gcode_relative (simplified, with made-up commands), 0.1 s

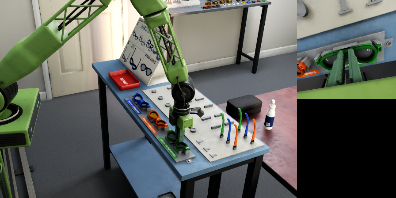R 773 -148 875, 0 0 -100, 27 -96 0, 11. Base. Camera 471 -1256 1705, 14 86 -49, 99 -15 1

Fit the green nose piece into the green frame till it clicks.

G91 G1 X0.0 Y0.0 Z0.0 A0.0 B0.0 C0.0 S26.1
